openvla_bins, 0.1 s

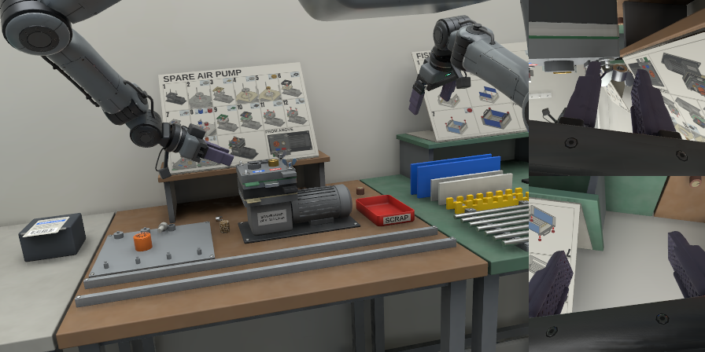R 438 -197 1166, 4 62 78, -89 38 -25, 94. L -99 -49 1111, 83 29 48, -35 -40 85, 32. Base. Camera 1268, -9 -97 -24

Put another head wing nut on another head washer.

128 128 128 128 128 128 255 134 124 128 129 131 101 71 128 128 128
